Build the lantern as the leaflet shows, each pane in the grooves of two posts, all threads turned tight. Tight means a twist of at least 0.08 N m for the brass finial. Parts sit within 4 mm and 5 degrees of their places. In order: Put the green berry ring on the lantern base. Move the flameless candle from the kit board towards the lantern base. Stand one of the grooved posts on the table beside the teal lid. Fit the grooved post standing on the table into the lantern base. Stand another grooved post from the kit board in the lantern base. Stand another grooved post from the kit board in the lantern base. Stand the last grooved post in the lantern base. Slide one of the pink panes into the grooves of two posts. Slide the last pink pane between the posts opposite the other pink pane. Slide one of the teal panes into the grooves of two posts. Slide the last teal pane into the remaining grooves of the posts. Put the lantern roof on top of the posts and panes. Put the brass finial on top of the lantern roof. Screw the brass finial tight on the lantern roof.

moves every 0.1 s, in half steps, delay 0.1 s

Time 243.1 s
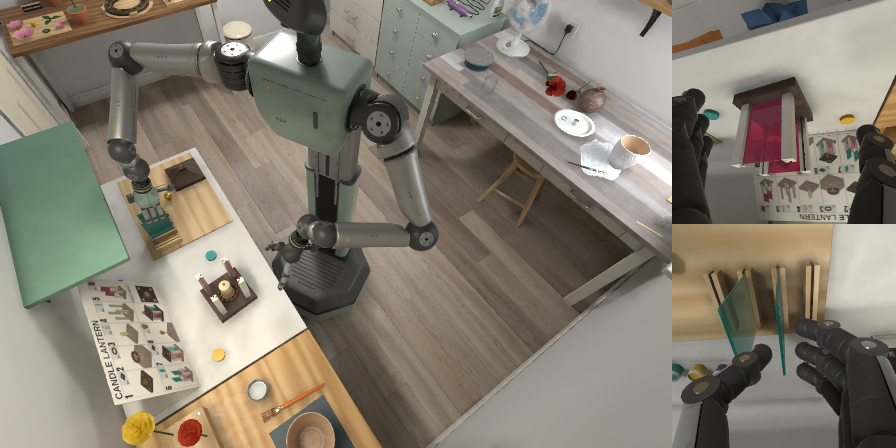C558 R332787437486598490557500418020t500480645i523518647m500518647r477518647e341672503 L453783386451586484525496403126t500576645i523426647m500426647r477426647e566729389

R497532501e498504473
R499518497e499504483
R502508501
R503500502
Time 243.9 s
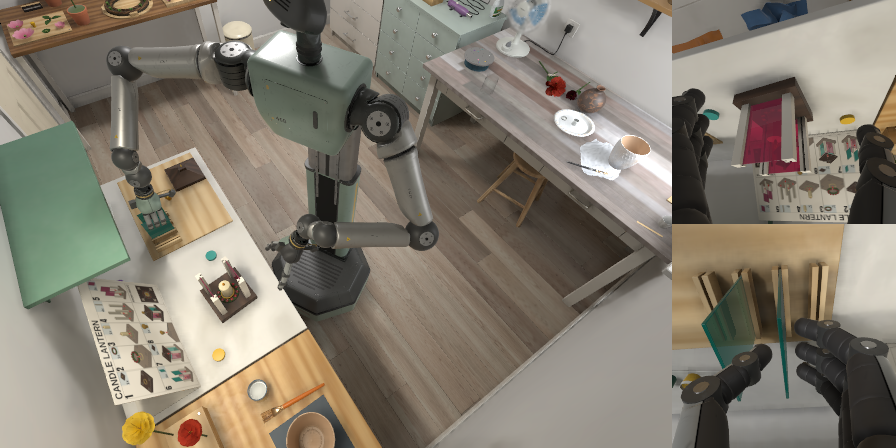C558 R331794436486598490557500418019t500481645i523518647m500517647r477518647e340673500 L453783386451586484525496403126t500576645i523426647m500426647r477426647e566729389

hold
Rt500506500i500494500m500494500r500494500
Rt500506500i500494500m500494500r500494500
Rt500506500i500494500m500494500r500494500
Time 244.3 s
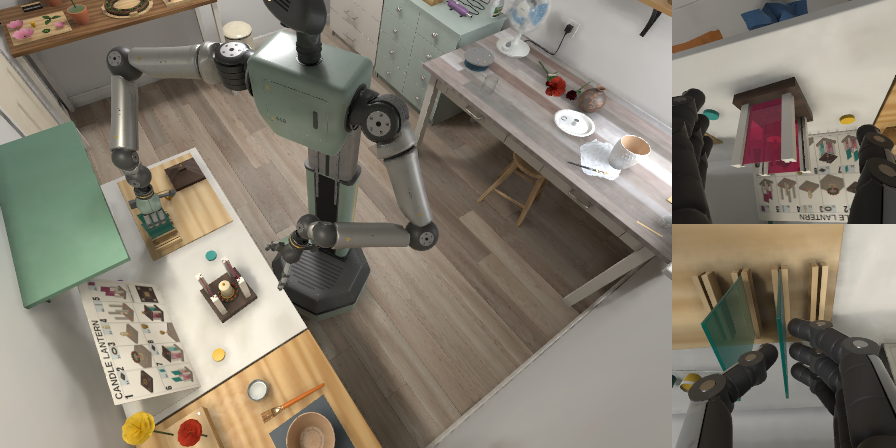C558 R331794436486598490557500418006t500487645i523511647m500511647r477511647e340673500 L453783386451586484525496403126t500576645i523426647m500426647r477426647e566729389

Rt500506499i500494499m500493499r500494499
Ri500497499m500498499r500498499
Rt500506497i500497498m500496498r500497498
Rt500512494i500494497m500494497r500494497
Rt500516491i500492496m500491496r500492496
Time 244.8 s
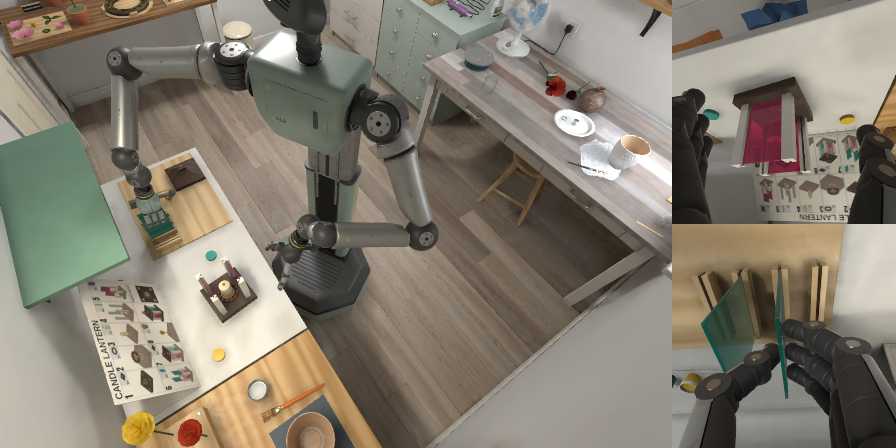C558 R331794436486598490557500418000t500490645i523507647m500507647r477507646e340673500 L453783386451586484525496403126t500576645i523426647m500426647r477426647e566729389

R502490501t500515492
R502480501i500492497r500492497
R504466500
R509456501
